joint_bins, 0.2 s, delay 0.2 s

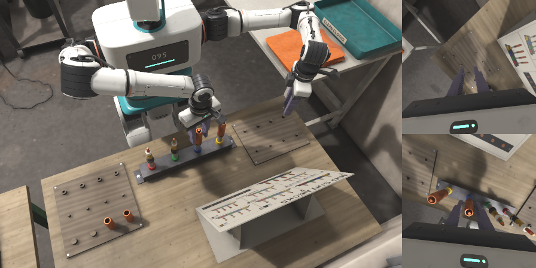R joints 123 0 -110 96 -57 70 69, 363 58 131, 0 0 -100, 25 -97 0, 39. L joints 103 78 -85 110 100 -106 -85, 380 395 168, 0 0 -100, 87 -48 0, 29. Torso joints 353. Base. Camera 831 -149 991, -47 22 -85, 37 93 3

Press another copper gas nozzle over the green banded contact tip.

133 130 134 123 134 138 125 79 128 128 128 128 128 128 128 59 128 128 128 128
